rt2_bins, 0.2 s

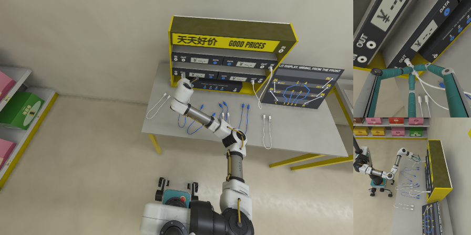R 813 44 221, 81 5 -58, -57 -16 -81, 5, tips 0 -4 198, 10 5 199, -10 5 199. Base. Camera 149 4 960, 45 7 -89, 14 -99 0

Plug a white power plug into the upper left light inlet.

0 129 151 154 125 125 121 235 128 127 129 128 128 128 128 128 128 128 128 128
